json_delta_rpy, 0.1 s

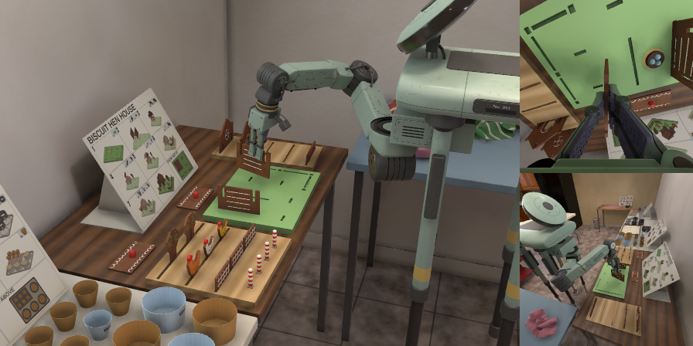R 621 -17 134, 20 -7 -98, 30 95 0, 6. Base. Camera 57 1610 926, 29 -85 -45, -95 -33 1

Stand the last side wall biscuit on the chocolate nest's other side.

{"arm": {"position": {"x": -1.6, "y": 8.0, "z": 0.2}, "rotation": {"roll": 0.1, "pitch": -0.5, "yaw": 4.2}, "grip": 0.07}}
